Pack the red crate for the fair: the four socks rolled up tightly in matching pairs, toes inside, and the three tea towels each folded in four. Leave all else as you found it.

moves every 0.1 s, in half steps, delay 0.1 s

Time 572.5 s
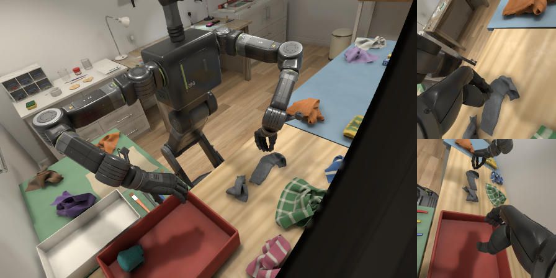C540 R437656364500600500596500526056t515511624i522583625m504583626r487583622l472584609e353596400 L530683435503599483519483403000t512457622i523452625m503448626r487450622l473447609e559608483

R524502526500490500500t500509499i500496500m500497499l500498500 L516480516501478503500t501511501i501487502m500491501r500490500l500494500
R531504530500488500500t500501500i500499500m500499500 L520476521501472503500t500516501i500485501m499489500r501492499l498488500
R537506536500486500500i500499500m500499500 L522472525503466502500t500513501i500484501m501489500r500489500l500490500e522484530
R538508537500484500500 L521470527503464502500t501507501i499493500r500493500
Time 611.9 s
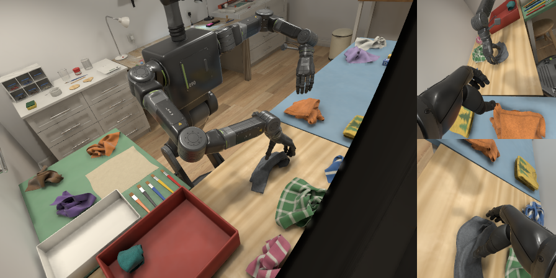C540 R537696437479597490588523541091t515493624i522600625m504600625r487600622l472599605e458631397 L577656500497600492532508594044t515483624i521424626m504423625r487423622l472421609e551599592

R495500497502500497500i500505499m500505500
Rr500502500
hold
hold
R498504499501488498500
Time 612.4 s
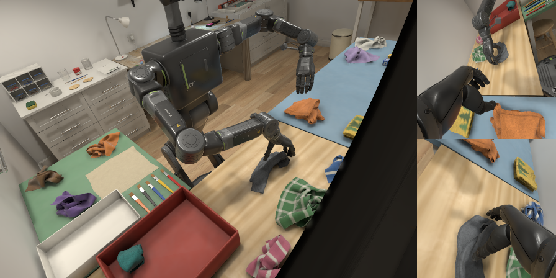C540 R537696437481598491589521541096t515489623i521605624m504605625r488606622l472603603e456632396 L577656500497600492532508594044t515483624i521424626m504423625r487423622l472421609e551599592

R498512499503478495500
R497516498504484493500
R495516497504494493500
R495514497506500490500e484508495
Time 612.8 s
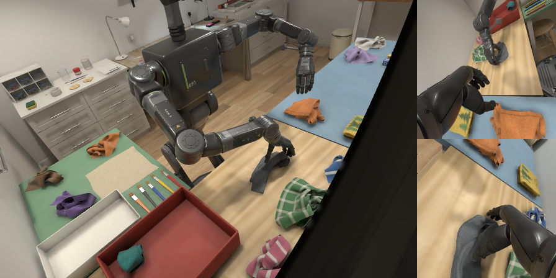C540 R537699437484598491584518551096t515489623i521605624m504605625r488606622l472603603e455633396 L577656500497600492532508594044t515483624i521424626m504423625r487423622l472421609e551599592

R495514497507500488500
R494512499508500486500
R494512499508500486500t500504501i500496501m500498500r500498500l500498501
R494508499505500491500t500506501m500499500r500492500l500495503
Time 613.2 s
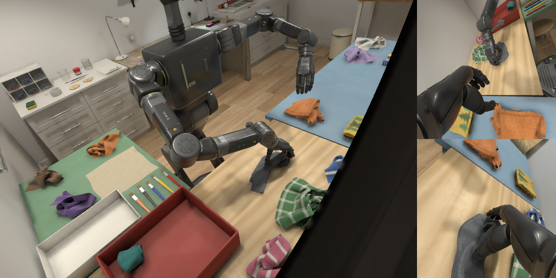C540 R537701436493600496585508551096t515489623i521605624m504605625r488606622l472603603e450636394 L577656500497600492532508594044t515483624i521424626m504423625r487423622l472421609e551599592

R492504498t500512503i500493502m500498500
R492502498t501523503i499488502m500493501r500494500l500496502
R493502496t501525502i499487502m500491501r500497500
R491502495499500502500t501532500i499484502m500489501
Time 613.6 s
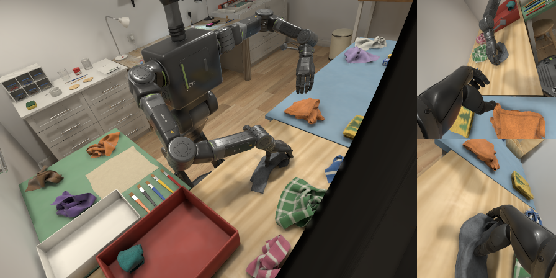C540 R536702436497600498586503552086t515499626i521597627m504604625r488598622l472598605e447637394 L577656500497600492532508594044t515483624i521424626m504423625r487423622l472421609e551599592

R491504495t501527497i500487500m500491500r500498500l500499501
R493506496t502523496i500489499m500493500r500497500l500498501
R491506495t502519494i500490498m500494499r500497500l500497501
R490506494499500502500t501502498i500496499m500497500r500497500
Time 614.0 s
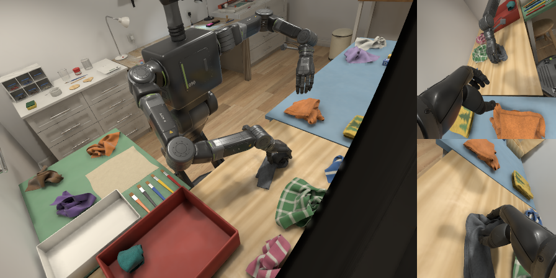C540 R535702435497600498586504552041t516531625i520581627m504592626r488596622l472596606e446637393 L577656500498600492532508594044t515483624i521424626m504423625r487423622l472421609e551599592

R490504494t499490501i500496499m500490500r500488500l500490502
R490504497t498475502i501504499m500494500l499495501
R490504497t498481502i501499499m500490500r500487500l499492501
R490504497500500504500t499479500i501505499m500500499r500498500l499501499
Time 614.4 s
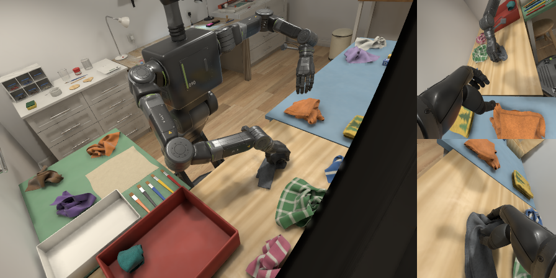C540 R534702435497600497585504552038t516527624i520578626m504583626r488585622l473584610e445637393 L577656500497600492532508594044t515483624i521424626m504423625r487423622l472421609e551599592

R491504495i501502500m500499500r500499500l500499499
R491504495t500487499i500505500m500504500r500503500l500505498
R491502495t500494500i500501500m501500500r500499500l499502498
R491504495t501507500i500497500m500499500r500495500l499506498
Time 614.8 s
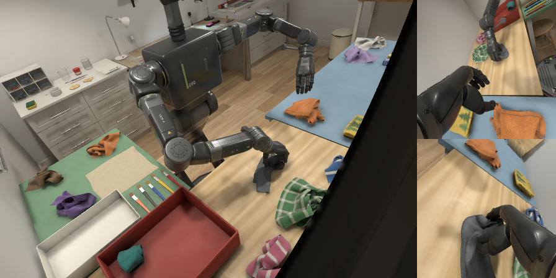C540 R533702434496600498585505552060t515507624i521582625m504582625r488582622l474580611e444637392 L577656500498600492532508594044t515483624i521424626m504423625r487423622l472421609e551599592

R491504495498500503500t501522499i499490499m500495499r500493500l499499498
R490502494t502536495i499482498m500491499l500496499
Rt503540489i499477496m500489498l500494499
R495502497t502528491m500489498r500494500l500492500
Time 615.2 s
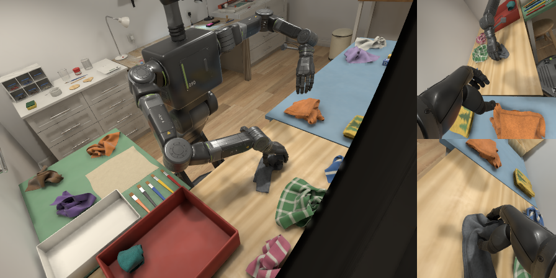C540 R531702433495600497585506552038t515524623i521575625m504578624r488576622l473581609e444637392 L577656500497600492532508594044t515483624i521424626m504423625r487423622l472421609e551599592

Rt501509497i500491498m500491499r500491500l500490500
Rt499495504i500497501m500495501r500490500l500490500
Rt499491504i500498501r500492500l500492500
Rt499492504r500494500l500494500
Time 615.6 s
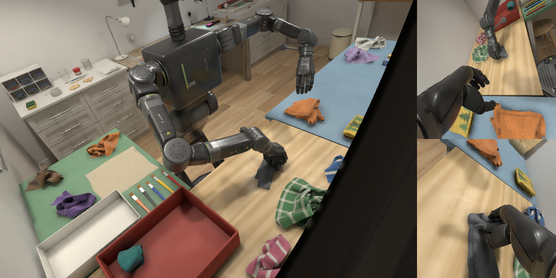C540 R531703433494600497585507552008t516542619i520564623m504567623r488568622l473570609e444637392 L577656500497600492532508594044t515483624i521424626m504423625r487423622l472421609e551599592

Rt500496501i500498500m500498500r500495500l500495500
R497500498t500498501i500499500
Ri500498500
hold
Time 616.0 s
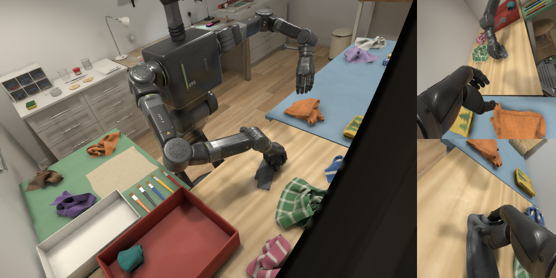C540 R531703433494600497585507552013t516536622i520562624m504565624r488561622l472563609e444636392 L577656500497600492532508594044t515483624i521424626m504423625r487423622l472421609e551599592

Rm500499500r500499500l500499500
hold
R500500500t500505499i500496499m500497500r500498500
R502500501t501509497i500494498m500496499l500499500
R503500502t501509497
R503498502t501508498i500495499l500499500
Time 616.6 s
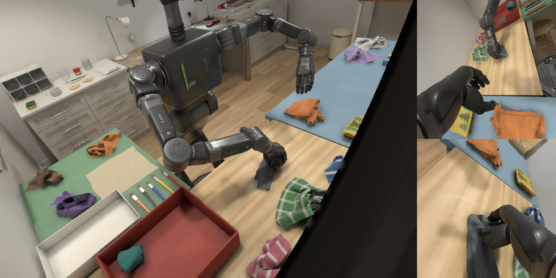C540 R531703433494600497585507552008t516538622i521560624m504562624r488559622l472562609e444637392 L577656500498600492532508594044t515483624i521424626m504423625r487423622l472421609e551599592

R503498502i500495499m500498500
R503498502r500499500l500499500
R502496501498500503500t500508498i500493499m500497500r500498500l500498500
R502494501495500509500i500493498
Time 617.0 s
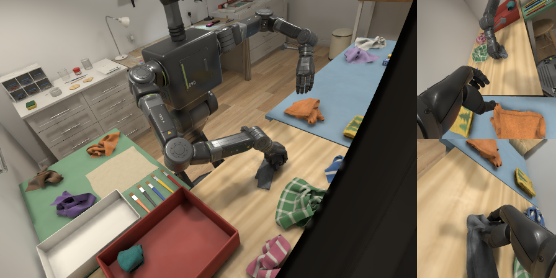C540 R532703434494600497585507552006t516539622i521560624m504561624r488559622l472561609e445637392 L577656500497600492532508594044t515483624i521424626m504423625r487423622l472421609e551599592

R505492503492500514500t501509497m500497499r500498499l500498500
R507490504488500516500t501510497i499492498m500496499r500498499l500498500
R507490504487500518500
R507490504488500521500
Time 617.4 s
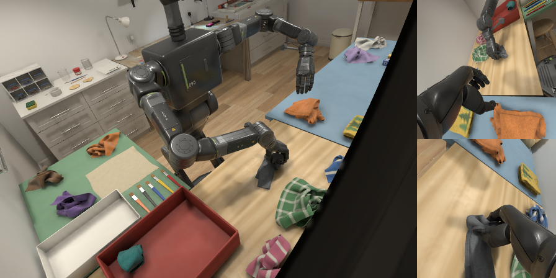C540 R533701434485598491584518551005t516539622i521559625m504560624r488557621l472558609e451634394 L577656500498600492532508594044t515483624i521424626m504423625r487423622l472421609e551599592

R507492504487500522500t501511496i500491497m500496499r500498500l500499500
R509494505487500522500t501512496l500499500
R509498505487500522500
R509500505486500524500r500499500l500499500
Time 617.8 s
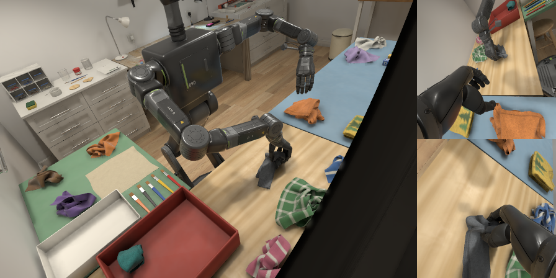C540 R534700435470593482580536548005t516539623i521559625m504558624r488555621l472557609e461630399 L577656500498600492532508594044t515483624i521424626m504423625r487423622l472421609e551599592

R509500505484500523500r500499500
R509500505485500521500i499491497m501496499
R509500505487500522500r500499500e542502554
R509500505487500522500t501513495e541504560
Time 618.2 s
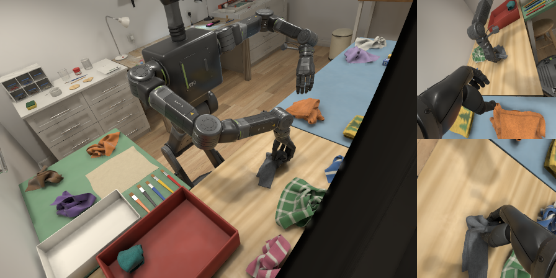C540 R536700436454584472572554544005t516538623i521558625m504558624r488554621l472556609e471628408 L577656500497600492532508594044t515483624i521424626m504423625r487423622l472421609e551599592

R508500507488500521500r500499500l500499500e537506562
R506500506488500516500e535504558
R504502505492500514500e526504553
R503500502494500510500
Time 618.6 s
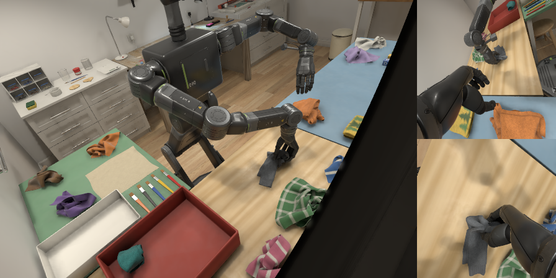C540 R537700437442574465563568538004t516538623i520558625m504557625r488554622l472555609e479629420 L577656500498600492532508594044t515483624i521424626m504423625r487423622l472421609e551599592

hold
R498498499497500501500
hold
hold
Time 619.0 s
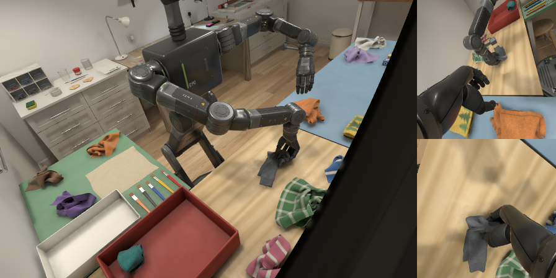C540 R538700437438570463560572536004t516538623i520558625m504557625r488553622l472555609e482629425 L577656500497600492532508594044t515483624i521424626m504423625r487423622l472421609e551599592

R501496503506500490500
R504494505512500479500t500509497i500494498m500498499r500501500l500502500
R503494502512500479500t500501499i500499499m500502500r500506500l500506500
R502494501509500485500t499495501i500503501m500504501r500508500l500507500
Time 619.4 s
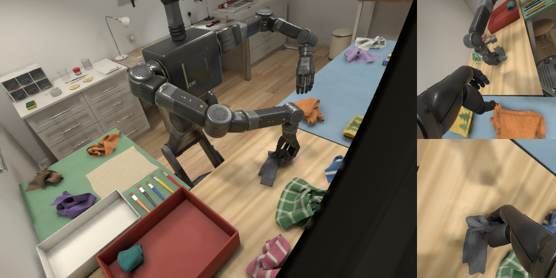C540 R539700438444575466565566539004t516538623i521558625m504557625r488554622l472555609e479630420 L577656500497600492532508594044t515483624i521424626m504423625r487423622l472421609e551599592

R501496503507500488500t499491501i500506500m500507500r500509500l500507500
R502496504506500490500m500505500r500505500l501506500
R503498502506500490500t499490501i500507500m500507500r500507500l501508500
R503496502507500488500t500497500i500502500m500502500r500503500l500504500
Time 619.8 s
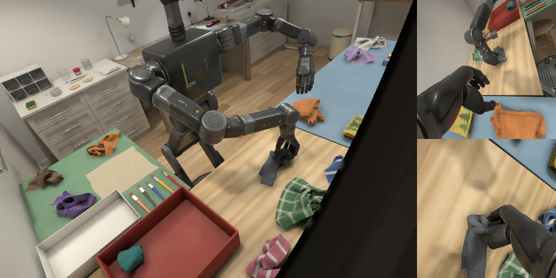C540 R540700438451582470571557542018t515531624i521563625m504564625r488563622l472564609e475631415 L577656500497600492532508594044t515483624i521424626m504423625r487423622l472421609e551599592

R502496501508500486500t500495500i500504500m500505500r500506500l500506500
R501496503510500487500t500499500i500502500m500502500r500503500l500503500
R502498501509500489500t500495500i500505500m500505500r500506500l500506500
R502498504506500490500t500498500i500503500m500502500r500502500l500503500
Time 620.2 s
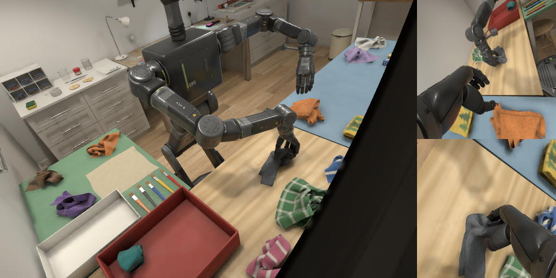C540 R541699439459588475575548545028t515525624i521568625m504569625r488569622l473570609e472633412 L577656500497600492532508594044t515483624i521424626m504423625r487423622l472421609e551599592

R503498502505500491500t500495500i500505500m500505500r500505500l500506500
R502496504505500491500t500498500i500502500m500502500r500502500l500502500
R502496501504500493500t500494500i500505500m500506500r500506500l500505500
R500498500503500495500t500498500i500502500m500502500r500502500l500501500
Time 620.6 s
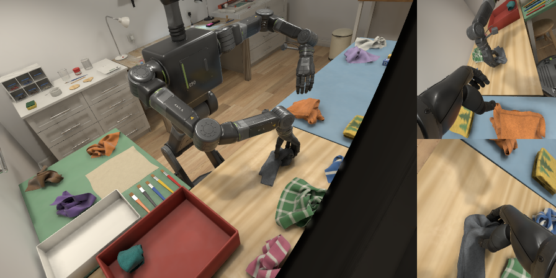C540 R542699440465591479578541547037t515521624i521573625m504573625r488573622l472576609e469634410 L577656500497600492532508594044t515483624i521424626m504423625r487423622l472421609e551599592

R502498501502500497500t501494500i500506500m500506500r500506500l500506500
R502496501502500497500t501498500i500502500m500502500r500501500l500502500
R502496501502500497500t500494500i500506500m500506500r500506500l500506500
R502498501502500497500t500498500i500502500m500501500r500502500l500501500
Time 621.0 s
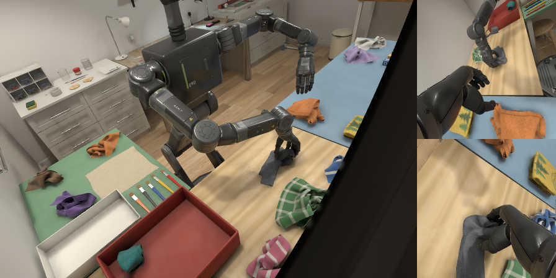C540 R543699440468593481580537548046t515516624i521578625m504578625r488578622l472580609e468635409 L577656500497600492532508594044t515483624i521424626m504423625r487423622l472421609e551599592

R501498503t500493500i500506500m500506500r500506500l500506500
R501496503502500497500t500495500
hold
hold
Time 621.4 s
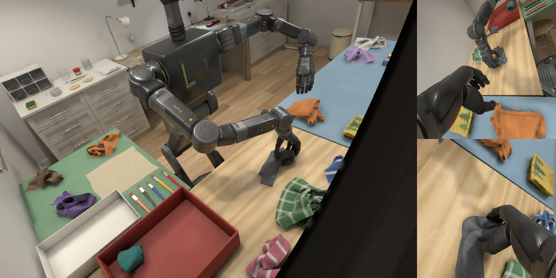C540 R544699441470594482580535548057t515511624i521583625m504583625r487583622l472586609e468635409 L577656500497600492532508594044t515483624i521424626m504423625r487423622l472421609e551599592

hold
hold
R501490498502502497500t500495500i500505500m500505500r500505500l500504499
R504478500503506490500t500494500i500506500m500506500r500507500l500505499
R506468501508508484500e483496478
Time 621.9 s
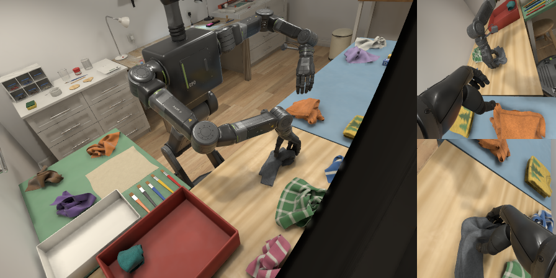C540 R545698441472595484582533548064t515507625i521586625m504587625r487587622l472589609e467635408 L577656500497600492532508594044t515483624i521424626m504423625r487423622l472421609e551599592

R506464501511512481500t500498500i500502500m500501500r500502500e478498475
R509464501509518482500t500494500i500506500m500505500r500505500l500504498e481500481
R512466500507524485500t500489500i500511500m500511500r500510500l500508496e488500488
R512468500504528489500i500509500m500510500
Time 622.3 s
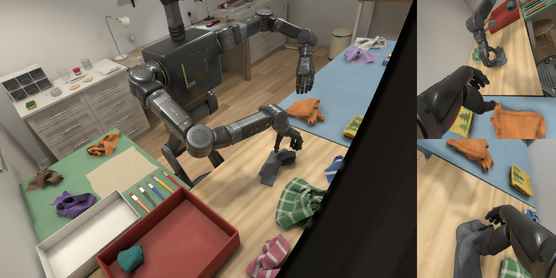C540 R547691442483598492590519540076t515501625i521593625m504592625r487593622l472593608e463635404 L577656500498600492532508594044t515483624i521424626m504423625r487423622l472421609e551599592

R510470499503530488500i500505500
R510472499503530488500
R509476496503530488500
R507480497503528490500
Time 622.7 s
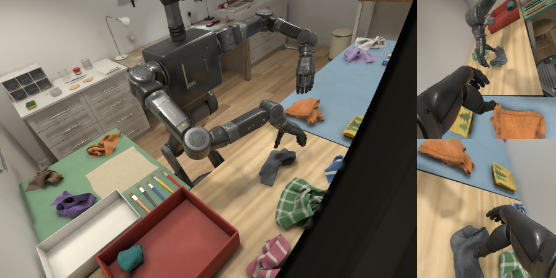C540 R550685442490599497598510520092t515493624i521600625m504600625r487601622l473596606e461635402 L577656500497600492532508594044t515483624i521424626m504423625r487423622l472421609e551599592

R505486496502524492500
R504490498501518494500
R504492498500512496500
R501494498500506496500
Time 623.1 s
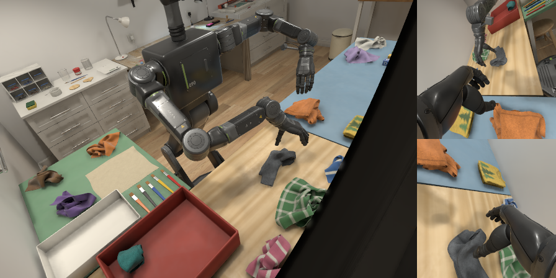C540 R552683441496600500600504504092t515493624i521600625m504600625r487601622l473597606e460637402 L577656500497600492532508594044t515483624i521424626m504423625r487423622l472421609e551599592

hold
R498500499500500500500
hold
hold
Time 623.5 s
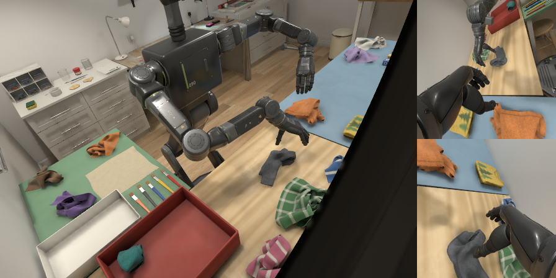C540 R552682441497600500600503502092t515493624i521600625m504600625r487601622l473597606e459638402 L577656500498600492532508594044t515483624i521424626m504423625r487423622l472421609e551599592

R500506493501506503500t500502500i500497500m500497500r500498500l499501499
R501516487501514505500i500499500m500499500r500494500l500499501
R504528481500520507500t500508502i500496501m500497501
R507536481500524512500t500503500i500496500m500496500r500497500l500498501
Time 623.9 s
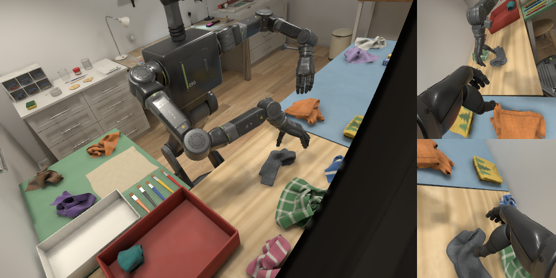C540 R552685439494600501600506495088t515495625i521598625m504598625r487597622l473595607e460638403 L577656500498600492532508594044t515483624i521424626m504423625r487423622l472421609e551599592

R508542484501524514500t500503500m500495500r500496500
R506544490501520517500t500502499i500496500m500496500r500495500
R504546493503512518500t500506499i500497500m500495500l500497501e529496529
R504542498505504519500t500509499i500496500m500495500r500495500l500496501e532486524
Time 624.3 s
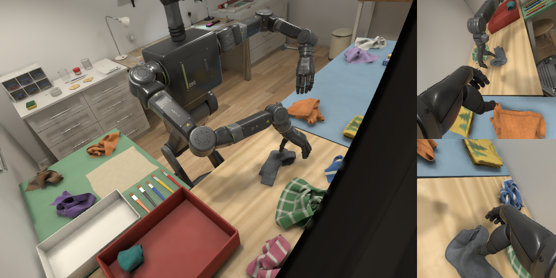C540 R554694437482598504596518480078t515500625i521593626m504593625r487592622l473593608e464640409 L577656500498600492532508594044t515483624i521424626m504423625r487423622l472421609e551599592

R504532498502500515500t500504500m500495500r500495500e531482519
R503522499501500510500t500504500i500497500m500495500l500497501e523486516
R500510500501500505500i500497500m500496500
Rt500501500i501501500m500500499r500497500l500496500
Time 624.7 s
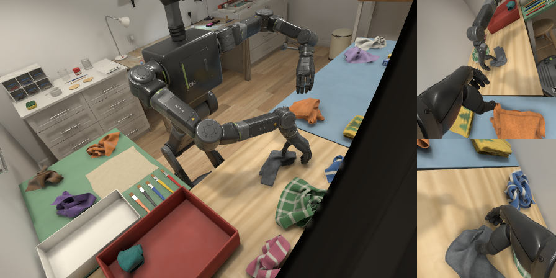C540 R555700436473596506594527480066t515506625i520588626m504587625r488586622l473589609e470637413 L577656500498600492532508594044t515483624i521424626m504423625r487423622l472421609e551599592

R494510499t500506500i501497500m500499500r500496500l500496500
Rt501512500i501494500m500497500l500497500
Rt501518499i500491500m500495500
Rt501516498i500489500m500494500r500497500l500497500
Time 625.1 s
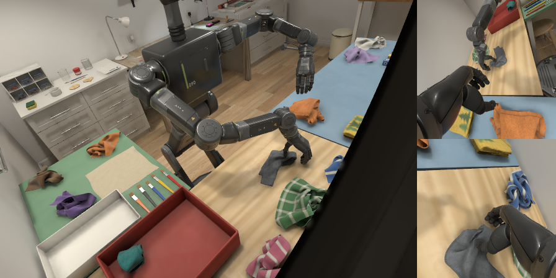C540 R555700436474596506594527480056t515515625i521586625m504585625r488583622l473585609e470636413 L577656500497600492532508594044t515483624i521424626m504423625r487423622l472421609e551599592

Rt499494500i500497500m500499500r500501500l500501500
Rr500501500l500501500
Ri501504500
hold
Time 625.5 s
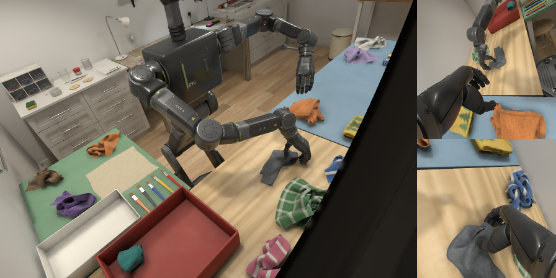C540 R555701436473596506594528480051t515514625i521579625m504582625r488583622l473585609e470637413 L577656500498600492532508594044t515483624i521424626m504423625r487423622l472421609e551599592

Ri501504501
R496504500i500504501
Rt501502499i500500501r500495500l500495500
Rt501508499i500497500m500498500r500493500l500493500
Rt501514498i500493499m500496499
Rt501517498i500491499m500494499r500496500l500497500
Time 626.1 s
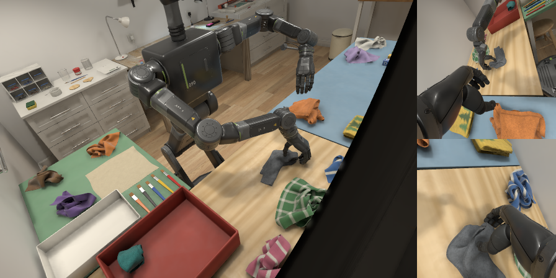C540 R555700436473596506594528480051t515514624i521579626m504582625r488579622l473580609e470636413 L577656500498600492532508594044t515483624i521424626m504423625r487423622l472421609e551599592

Rt500496501i500502500m500499500r500503500l500503500
Ri500507500
Ri500509501
Ri500509500m500502501
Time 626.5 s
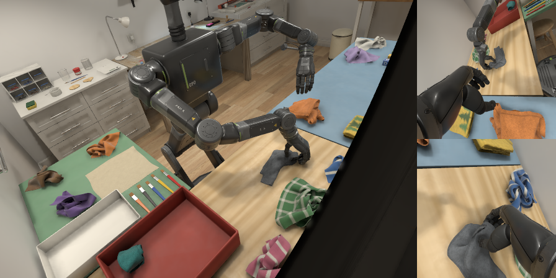C540 R555701436472596506594528480042t515519624i521574625m504578624r488578622l473581609e470637413 L577656500498600492532508594044t515483624i521424626m504423625r487423622l472421609e551599592

Ri500508501
Rt500502500i500504501m500500501r500499500
R497502498t500503500i500501501r500494500l500495500
R494502499t500509499i500498500m500499500l500494500e503492495
R493502500500500504500t500514498i500494499m500497499r500494500l500494500
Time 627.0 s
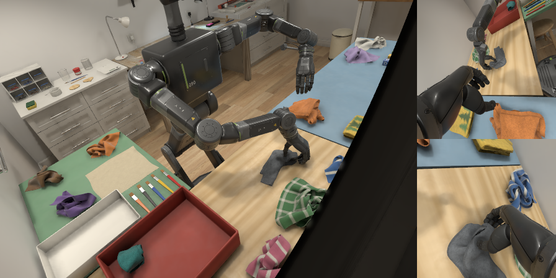C540 R554701436472596506594528480046t515516625i521577625m504579625r488578622l473581609e470637413 L577656500498600492532508594044t515483624i521424626m504423625r487423622l472421609e551599592

R491502499502500508500t501518497i500490499m500495499
R493500500502500508500t501514497m500494499r500497500l500497500
R493498500502500508500t501513497i500491499m500494500r500496500l500496500
R495498501502498508500t501510497i500492498m500494499r500495500l500494500
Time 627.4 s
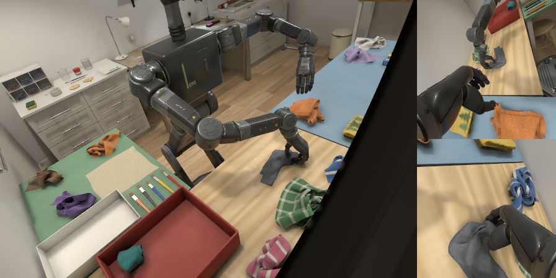C540 R553701436468595507593532480023t516533622i521568624m504574624r488572622l473574609e471635413 L577656500497600492532508594044t515483624i521424626m504423625r487423622l472421609e551599592

R495498501501500510500t500508498i500493499m500494500r500495500l500494500
R496498500503500511500t500506498i500495499m500495499r500495500l500495500
R496498500503500511500t500505499i500495500m500496500r500496500l500496500
R496498500503500511500t500506499i500494499m500496500r500496500l500497500
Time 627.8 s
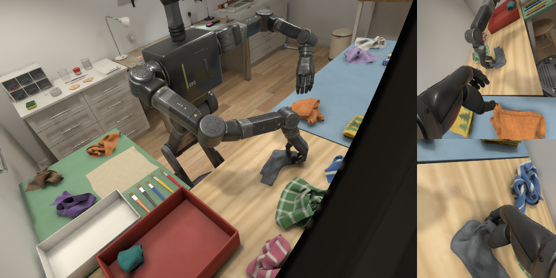C540 R552701437461592508590539481009t516541620i521562624m504567624r488566622l472568609e473634415 L577656500498600492532508594044t515483624i521424626m504423625r487423622l472421609e551599592

R494498499502500513500t500506498r500497500l500497500
R496498500503500514500t500507497i500493498m500496499r500497500l500497500
R495498501503500514500t501508497i500493498m500496499r500497500l500497500
R495498501504500516500
